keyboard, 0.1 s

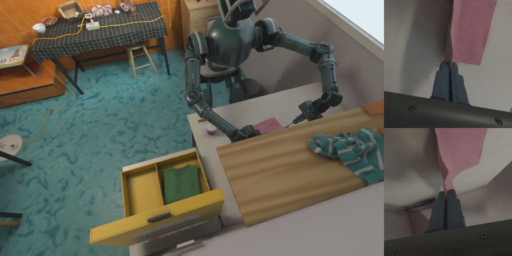R 343 844 436, 70 62 36, -35 -14 93, 2. L 553 826 514, -27 96 4, -35 -14 93, 2. Base. Camera 1730, -2 86 50, 100 3 0

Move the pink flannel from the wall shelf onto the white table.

R> d2 f8 s6 k3 q1 l1 x2 L> d2 f8 s5 k3 l1 x2
